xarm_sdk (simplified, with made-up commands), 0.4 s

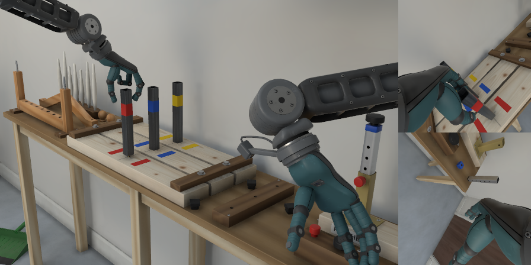R -234 -245 197, -76 -11 -64, 45 -79 -41, 96, tips 15 -12 123, 21 106 124, 4 106 125, -13 107 122. L 375 333 223, -1 0 -100, -70 72 1, 48, tips 16 -15 124, 24 -76 125, 6 -79 125, -10 -40 64. Base. Camera -816 -217 565, 91 25 -33, 27 -96 1
right.set_servo_cartesian([-234.3, -244.9, 196.8, -147.0, 40.7, 52.8])
right.set_gripper_position(850)
right.move_thumb(15.0, -12.1, 123.1)
right.move_index(21.1, 105.7, 124.2)
right.move_middle(4.0, 106.3, 125.3)
right.move_ring(-12.5, 106.7, 121.6)
left.set_servo_cartesian([375.4, 333.3, 222.6, 179.3, -0.4, -135.9])
left.set_gripper_position(426)
left.move_thumb(15.9, -14.6, 124.2)
left.move_index(23.9, -76.1, 125.0)
left.move_middle(6.4, -79.1, 124.9)
left.move_ring(-10.0, -40.4, 64.4)
base.move(0.0, 0.0, 0.0)

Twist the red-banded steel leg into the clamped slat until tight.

right.set_servo_cartesian([-234.8, -245.7, 196.9, -147.0, 40.7, 52.7])
right.move_thumb(14.9, -12.0, 123.1)
right.move_index(21.1, 105.6, 124.2)
left.set_servo_cartesian([371.6, 332.4, 222.0, 179.4, -0.6, -101.4])
left.set_gripper_position(388)
left.move_thumb(15.1, -17.2, 124.5)
left.move_index(23.8, -75.8, 125.0)
left.move_middle(6.5, -76.2, 125.3)
left.move_ring(-10.0, -39.9, 65.5)
base.move(0.0, 0.2, 0.0)
